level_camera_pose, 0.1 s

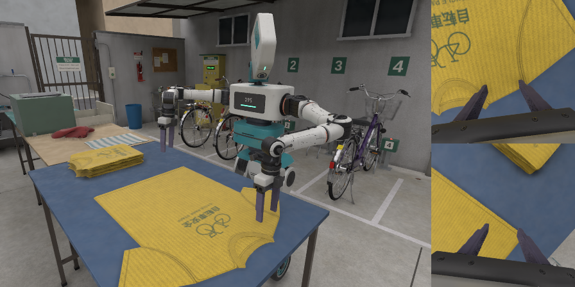R -251 423 1211, -8 100 -2, 29 5 96, 74. L 193 524 775, 0 100 0, 71 0 70, 82. Base. Camera 567, 0 31 95, 100 -1 0
R437606553492600498529505596074 L548631444500600500571500570082 B500500500

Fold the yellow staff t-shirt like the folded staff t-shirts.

R439611552494600498541504591069 L548632444500600500571500570077
